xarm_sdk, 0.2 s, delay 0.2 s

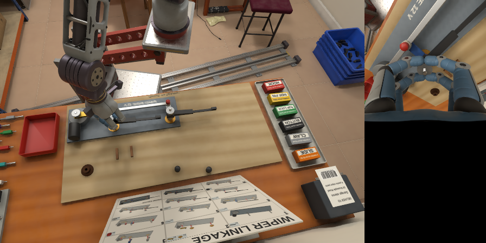R 156 -519 872, 0 0 -100, 88 -48 0, 0, tips 19 -9 129, 18 6 129, -18 6 129, -18 -7 129. Base. Camera 405 -813 1508, 0 46 -89, 99 11 5
arm.set_servo_cartesian([156.0, -518.8, 871.8, -179.9, 0.1, 61.4])
arm.set_gripper_position(0)
arm.move_thumb(18.8, -8.8, 128.7)
arm.move_index(18.4, 6.2, 129.1)
arm.move_middle(-18.4, 6.3, 128.5)
arm.move_ring(-18.4, -6.5, 129.2)
base.move(0.0, 0.0, 0.0)

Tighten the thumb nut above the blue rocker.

arm.set_servo_cartesian([155.9, -518.9, 872.8, -179.8, 0.1, 8.6])
arm.move_thumb(18.8, -3.8, 126.7)
arm.move_index(18.4, -0.8, 125.1)
arm.move_middle(-18.4, -0.7, 125.5)
arm.move_ring(-18.4, 1.5, 125.2)
base.move(0.1, 0.1, 0.0)
